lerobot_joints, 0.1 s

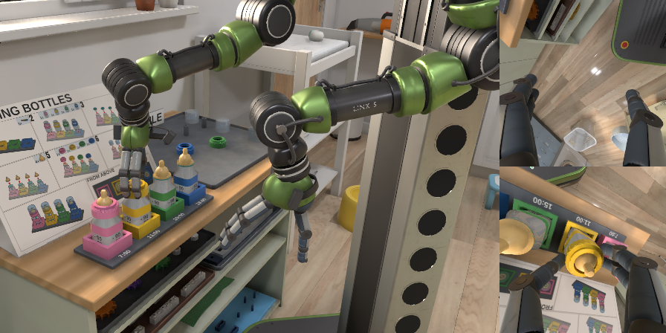R joints -27 15 63 -23 -96 -51, 489 -41 114, 4 19 -98, 19 96 19, 47, tips 0 -32 145, 12 32 147, -12 32 147. L joints 0 -29 107 0 -100 0, 258 220 119, 30 0 -95, -95 0 -30, 126, tips 0 75 145, 12 -74 147, -12 -74 147. Torso joints 784. Base. Camera 429 911 592, -18 -89 -41, -98 17 5
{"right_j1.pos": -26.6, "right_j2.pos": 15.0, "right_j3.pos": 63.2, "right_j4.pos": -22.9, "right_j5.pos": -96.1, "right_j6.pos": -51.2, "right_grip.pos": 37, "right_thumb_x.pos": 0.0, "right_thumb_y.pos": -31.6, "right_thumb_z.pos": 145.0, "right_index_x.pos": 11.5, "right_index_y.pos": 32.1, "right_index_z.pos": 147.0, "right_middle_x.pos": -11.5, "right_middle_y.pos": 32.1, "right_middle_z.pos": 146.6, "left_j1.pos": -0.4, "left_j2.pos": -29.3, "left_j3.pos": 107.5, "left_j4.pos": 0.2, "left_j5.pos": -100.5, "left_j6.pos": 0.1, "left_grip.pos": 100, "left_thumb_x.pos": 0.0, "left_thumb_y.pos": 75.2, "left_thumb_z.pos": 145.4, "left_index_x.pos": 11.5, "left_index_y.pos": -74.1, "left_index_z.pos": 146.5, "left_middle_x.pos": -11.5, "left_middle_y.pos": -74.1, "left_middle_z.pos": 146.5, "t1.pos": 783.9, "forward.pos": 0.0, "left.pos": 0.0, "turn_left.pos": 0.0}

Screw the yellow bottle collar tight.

{"right_j1.pos": -25.2, "right_j2.pos": 16.9, "right_j3.pos": 60.5, "right_j4.pos": -10.7, "right_j5.pos": -104.5, "right_j6.pos": -21.4, "right_grip.pos": 25, "right_thumb_x.pos": 0.0, "right_thumb_y.pos": -18.3, "right_thumb_z.pos": 142.3, "right_index_x.pos": 11.5, "right_index_y.pos": 20.5, "right_index_z.pos": 144.9, "right_middle_x.pos": -11.5, "right_middle_y.pos": 21.4, "right_middle_z.pos": 144.6, "left_j1.pos": -0.4, "left_j2.pos": -29.3, "left_j3.pos": 107.5, "left_j4.pos": 0.2, "left_j5.pos": -100.5, "left_j6.pos": 0.1, "left_grip.pos": 100, "left_thumb_x.pos": 0.0, "left_thumb_y.pos": 75.2, "left_thumb_z.pos": 145.4, "left_index_x.pos": 11.5, "left_index_y.pos": -74.1, "left_index_z.pos": 146.5, "left_middle_x.pos": -11.5, "left_middle_y.pos": -74.1, "left_middle_z.pos": 146.5, "t1.pos": 783.9, "forward.pos": -0.1, "left.pos": 0.0, "turn_left.pos": 0.0}
